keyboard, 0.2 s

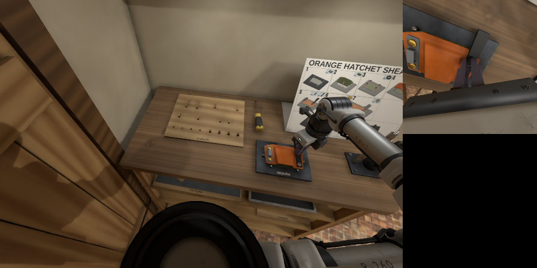R 372 586 369, 1 100 1, 92 -1 39, 7. Base. Camera 637, 0 79 61, 100 0 0

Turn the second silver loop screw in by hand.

> w1 e23 x7
